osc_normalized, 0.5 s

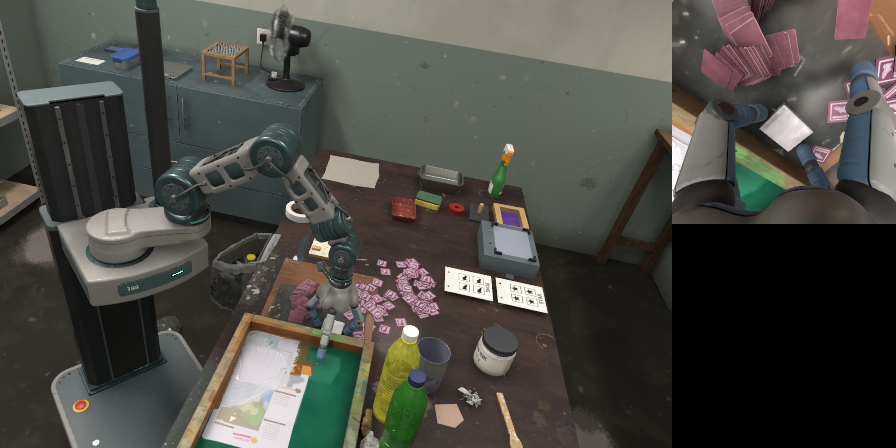R 428 412 18, 0 0 -100, 80 60 0, 63, tips 0 -42 157, 110 0 149, 0 40 157, -116 0 145. Camera 1109 -253 1006, -61 56 -57, 61 78 12

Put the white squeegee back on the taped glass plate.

[-0.010, -0.021, 0.180, 0.000, 0.000, 0.000, 0.19, 0.000, 0.006, 0.000, 0.045, 0.000, -0.029, 0.000, 0.006, -0.001, -0.028, 0.000, -0.025]
